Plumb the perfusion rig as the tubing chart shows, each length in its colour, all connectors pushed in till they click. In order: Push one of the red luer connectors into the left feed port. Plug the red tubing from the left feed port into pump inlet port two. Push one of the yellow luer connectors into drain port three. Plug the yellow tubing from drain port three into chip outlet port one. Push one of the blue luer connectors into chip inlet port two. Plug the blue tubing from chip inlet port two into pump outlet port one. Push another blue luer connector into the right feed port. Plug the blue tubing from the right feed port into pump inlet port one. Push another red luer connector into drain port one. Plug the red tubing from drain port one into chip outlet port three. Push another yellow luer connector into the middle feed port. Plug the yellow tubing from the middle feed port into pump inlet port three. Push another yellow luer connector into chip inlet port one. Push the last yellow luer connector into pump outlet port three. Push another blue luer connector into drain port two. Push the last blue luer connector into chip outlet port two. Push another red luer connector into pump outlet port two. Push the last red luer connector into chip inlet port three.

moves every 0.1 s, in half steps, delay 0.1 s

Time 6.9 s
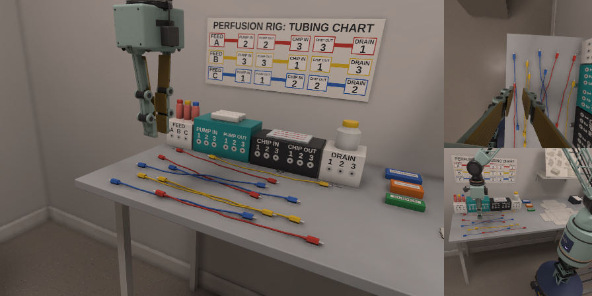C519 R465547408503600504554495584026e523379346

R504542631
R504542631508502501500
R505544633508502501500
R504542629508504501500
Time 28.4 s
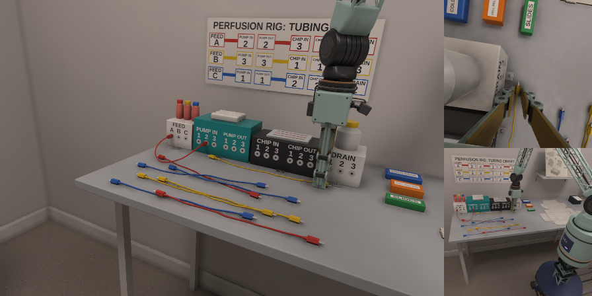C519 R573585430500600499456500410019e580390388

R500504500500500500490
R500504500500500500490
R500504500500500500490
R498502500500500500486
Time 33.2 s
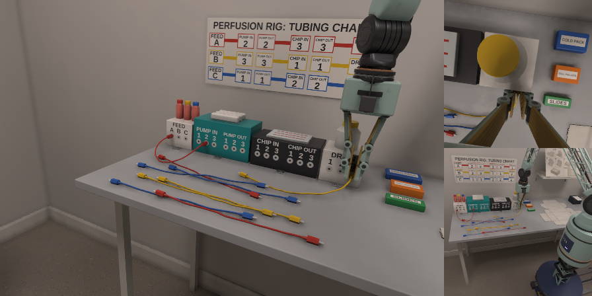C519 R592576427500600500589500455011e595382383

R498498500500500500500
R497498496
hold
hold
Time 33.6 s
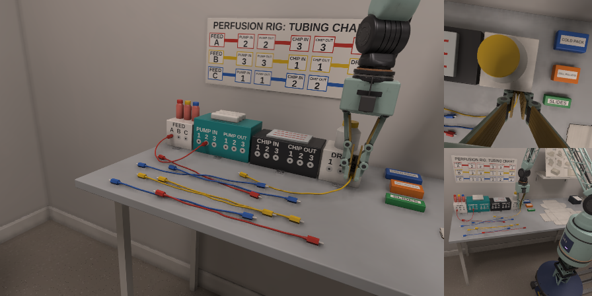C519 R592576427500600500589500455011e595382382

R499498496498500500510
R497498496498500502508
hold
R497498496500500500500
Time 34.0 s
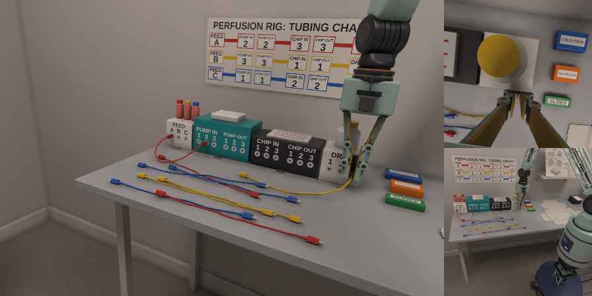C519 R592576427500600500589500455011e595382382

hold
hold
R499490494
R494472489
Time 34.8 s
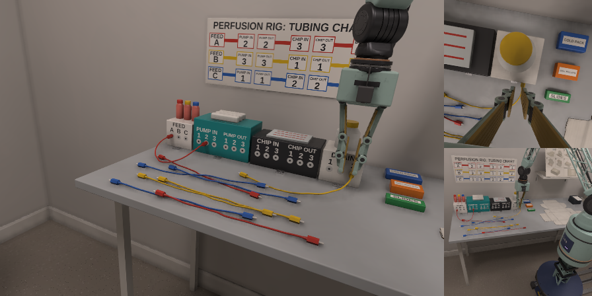C519 R585570425500600500592500461019e590378377

R375504530498424500500
R373506530498418500500
R373504528500418502500
R375504528501418504500
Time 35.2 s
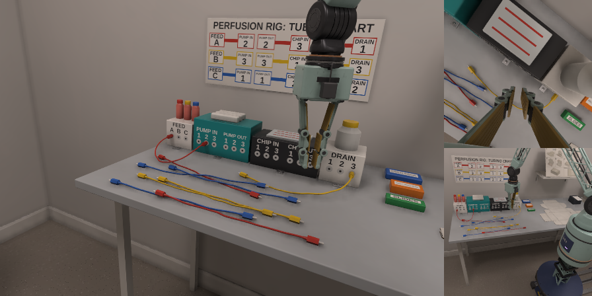C519 R560570430502600499599498510020e573381378

R381504529501424506500
R391504527501434504500
R404506523501448504500
R416510521501466506500
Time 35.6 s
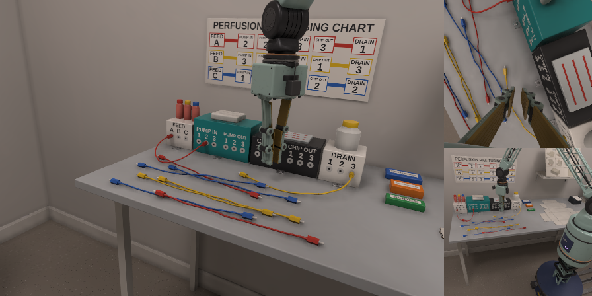C519 R536571436502600499580499560019e557386378

R436514515501482506500
R455514512
R473510507
hold
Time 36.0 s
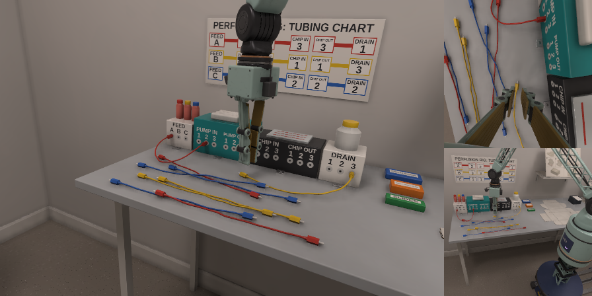C519 R521573439501600499569500573019e549391379

R498500500502500502500
hold
hold
hold
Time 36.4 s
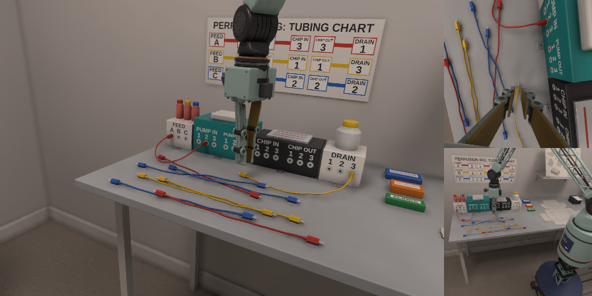C519 R520574439501600500569500573019e548392379

hold
R507516495500502500507
R512532490
R512544488500504500500
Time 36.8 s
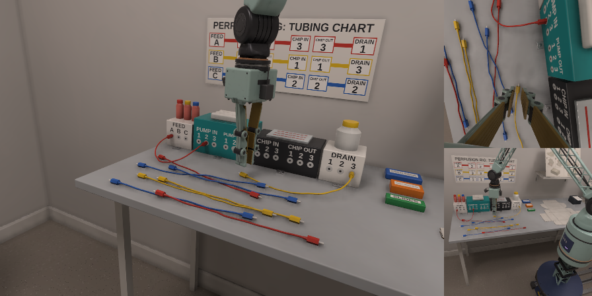C519 R521576438500600500569500572022e548392379

R510542490
R505536495
R502526500
R500514500
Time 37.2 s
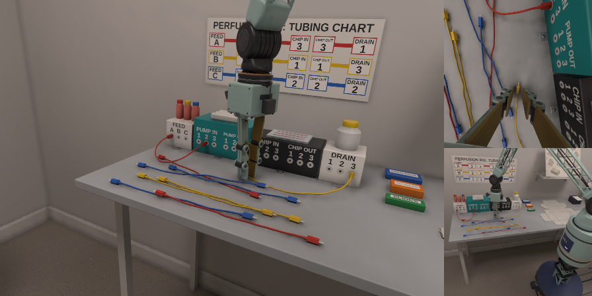C519 R523583437500600500570500571027e548396383

hold
hold
R500504500500500500474
hold
hold
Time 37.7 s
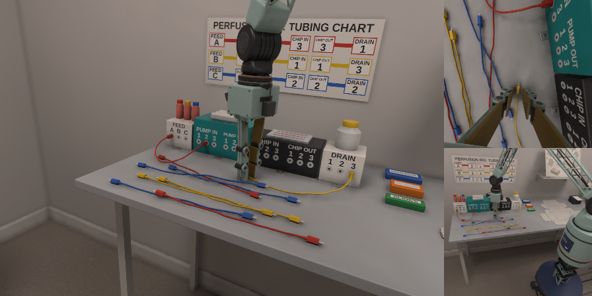C519 R522584437500600500570500571026e547397384

hold
R500502500
hold
hold
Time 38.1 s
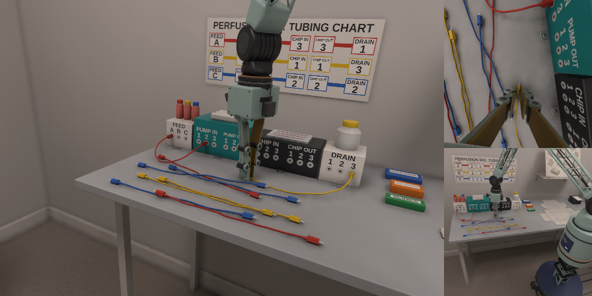C519 R523585437500600500570500571012e547398384

hold
R502488500500502500500
R506468501500508500500
R514448502500528500500
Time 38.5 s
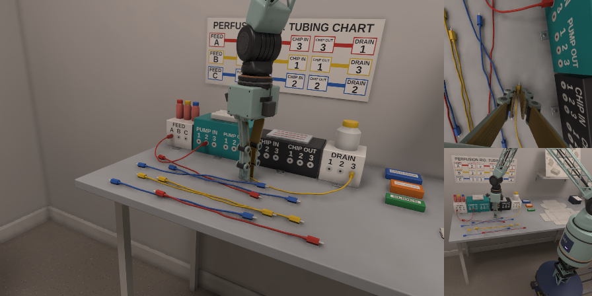C519 R523584437500600500571500571011e548397384

R527440501498558500500
R545450500498582500500
R563468501498594500500
R576484503498596500500
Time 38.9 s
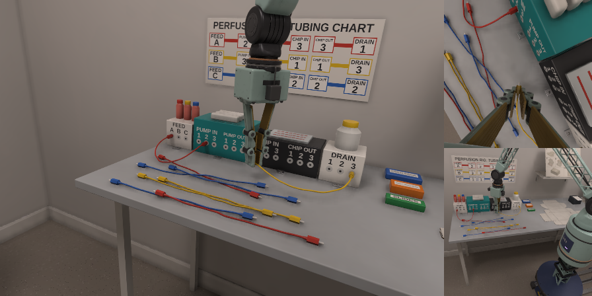C519 R528573437500600500591500541011e554389379

R580490504498596498500
R576496505500588498500
R565510511499570496500
R547522516499546496500
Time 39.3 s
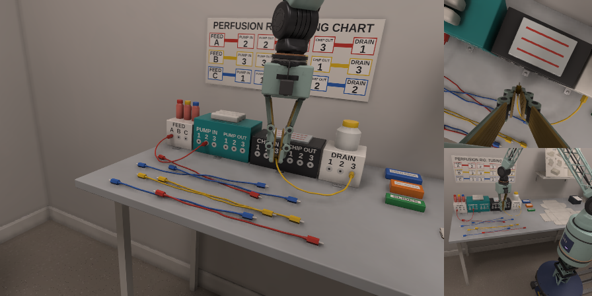C519 R544571438499600500597501474011e564385380

R527532518
R512526512502504498500
R503514508
R500504502502500500500
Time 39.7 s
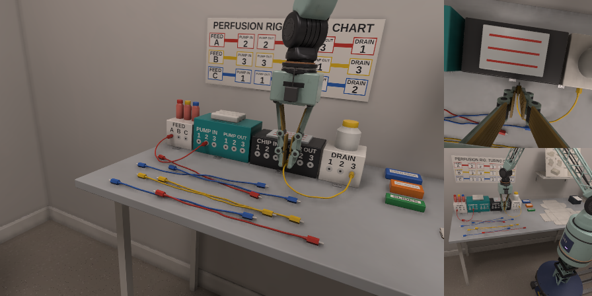C519 R551576441500600499589500455011e568389384

hold
hold
hold
R503500506
R506500511
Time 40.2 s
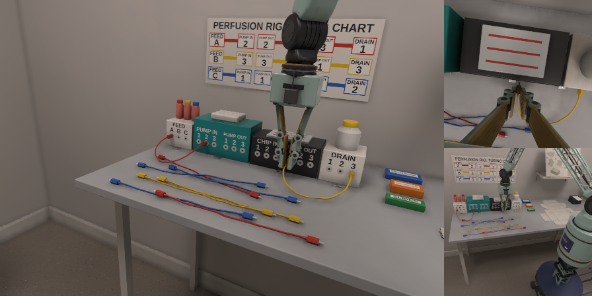C519 R551576441500600500589500455011e567390385

R506500513
R506500511
R506500511502500500500
R506500513
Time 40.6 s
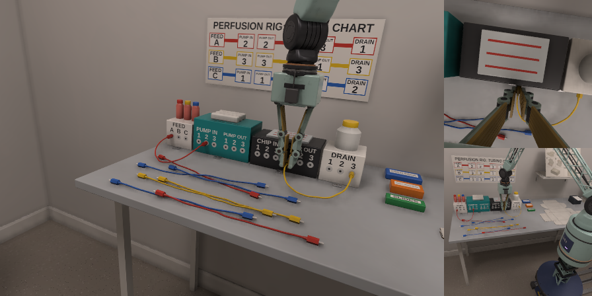C519 R552576444500600500589500455011e568390386

R506500511
R504500511504500497500
R504502511
hold
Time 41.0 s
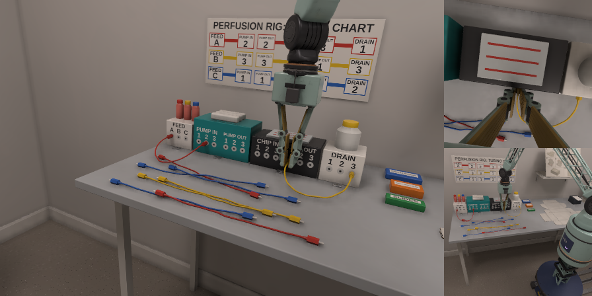C519 R553576445500600500589500455011e569391386

R504500510
hold
hold
R507500515
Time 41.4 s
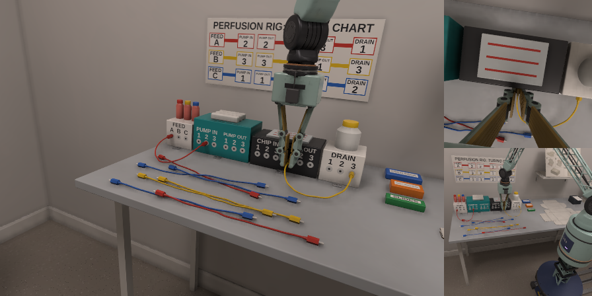C519 R553576445500600501589500455011e569391386

R510500521
R510500525506500499500
R510500523
hold
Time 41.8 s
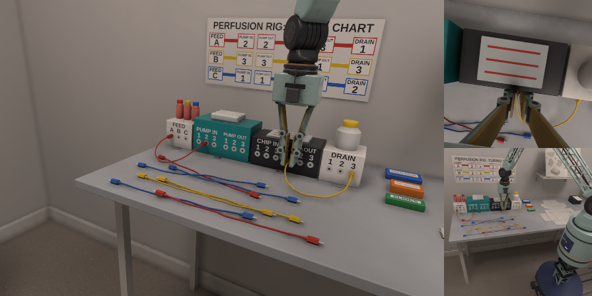C519 R553576446500600500589500455011e569391387

hold
R504500513504500499500
R501500506502500500500
R498498500500500500500
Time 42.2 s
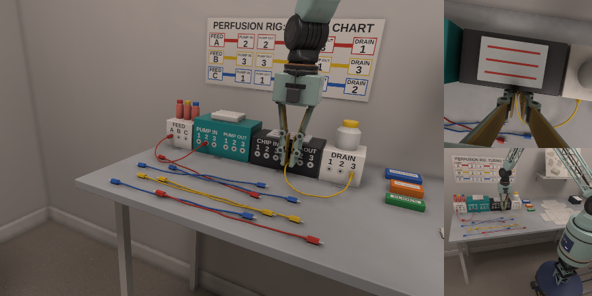C519 R553576446500600500589500455011e569391387

R497498496
hold
R499498496498502500500
hold
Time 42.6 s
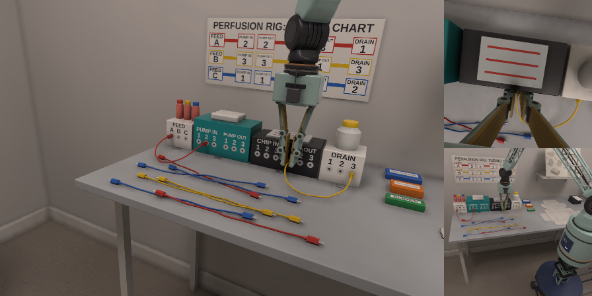C519 R553576446500600500589500455011e569391386

hold
hold
R499498496500498500510
R497498496500500500508
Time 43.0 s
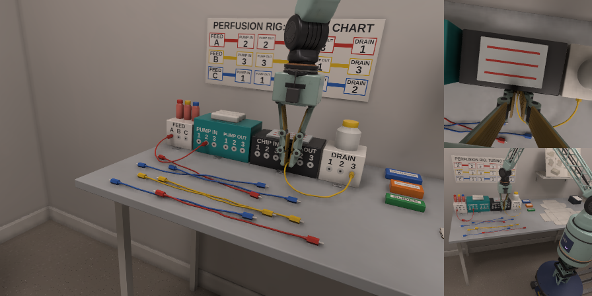C519 R553576446500600500589500454011e569391386

hold
R497498496
R500496498
R496482490
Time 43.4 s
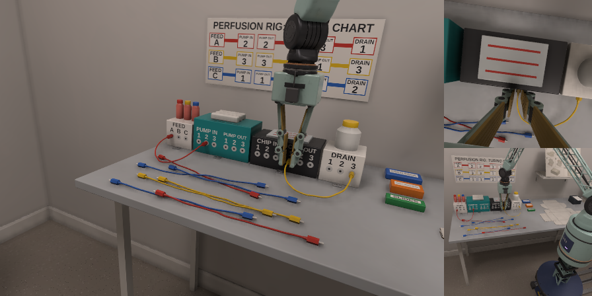C519 R553576446500600500589500454019e569391386

R492464477500506500500
R491468457500532500500
R492486441498560500500
R493502436498578500500
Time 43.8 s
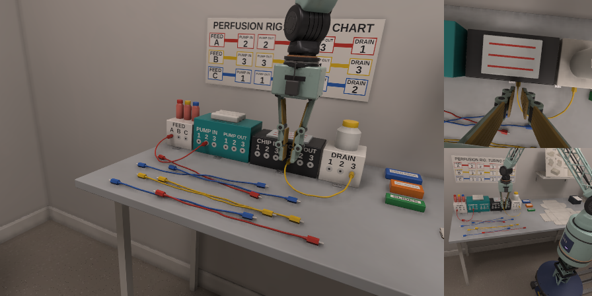C519 R551571441500600500585500447019e569386381

R495506438498584500500
R494508442498582500500
R494510444498580500500
R496510442498580500500
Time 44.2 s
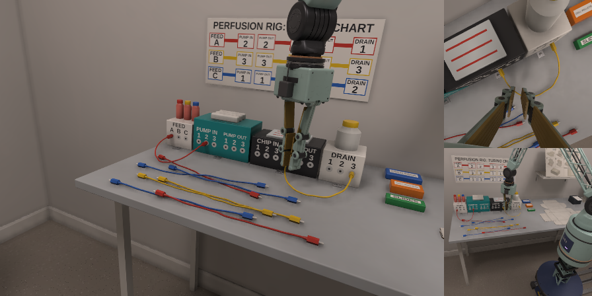C519 R550571430500600501548501412019e567382377

R496510444498580500500
R497508446498578500500
R495510446498572500500
R494514444498562500500
